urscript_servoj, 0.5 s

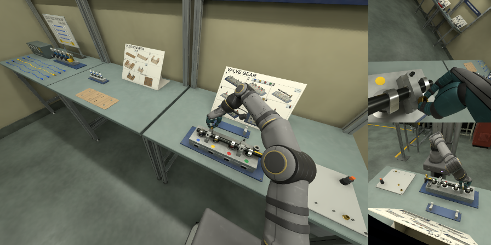R joints -9 51 33 49 12 84 -89, 481 300 106, 0 0 -100, -48 88 0, 2, tips 13 29 104, 13 51 105, 5 37 61. Torso joints 451. Base. Camera 11 199 596, 61 34 -71, 49 -87 0
servoj([-0.1628, 0.8871, 0.5702, 0.8467, 0.2147, 1.4694, -1.5472])
rq_move(249)
set_thumb([0.013, 0.029, 0.104])
set_index([0.013, 0.051, 0.105])
set_middle([0.005, 0.037, 0.061])
set_torso([0.451])
set_base([0.000, 0.000, 0.0000])

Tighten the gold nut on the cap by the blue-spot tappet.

servoj([-0.1434, 0.4612, 0.4136, 1.4790, 0.3587, 0.7897, -0.9586])
rq_move(254)
set_thumb([0.014, 0.041, 0.100])
set_index([0.016, 0.037, 0.101])
set_middle([0.005, 0.036, 0.057])
